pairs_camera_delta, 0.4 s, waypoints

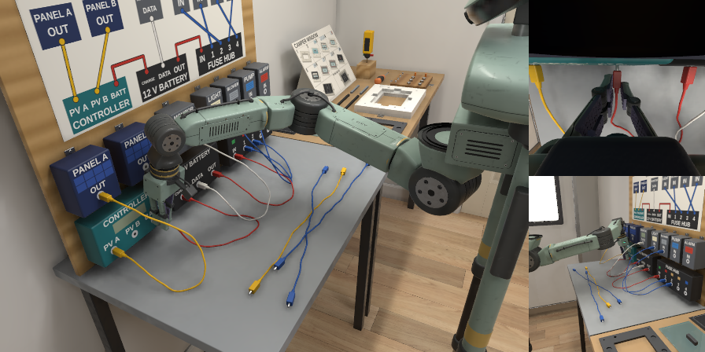R -247 105 995, -16 78 60, 49 -47 74, 12. Base. Camera 648, -6 -86 -51

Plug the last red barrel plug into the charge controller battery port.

position x=-12 y=-2 z=+7 rotation rx=+0.2 ry=-0.1 rz=+0.3 grip=-12 | base forward=+0 left=+0 turn_left=+0.0
